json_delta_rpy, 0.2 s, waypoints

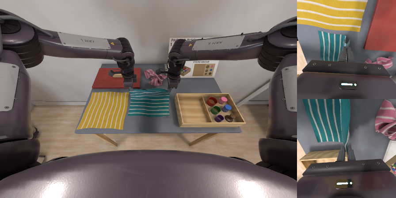R 549 -139 113, 0 1 -100, 100 1 0, 9. L 546 113 122, 2 0 -100, 100 2 2, 2. Base. Head 0 56. Camera 129 0 629, 55 0 -83, 0 -100 0

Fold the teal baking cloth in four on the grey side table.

{"right": {"position": {"x": -26.1, "y": 2.1, "z": -16.3}, "grip": 0.06}, "left": {"position": {"x": -27.1, "y": 2.6, "z": -14.7}, "rotation": {"roll": 0.0, "pitch": -4.4, "yaw": -0.4}, "grip": 0.03}, "base": {"forward": 0.2, "left": 0.3, "turn_left": 0.0}, "head": {"pan": -0.3, "tilt": -0.1}}
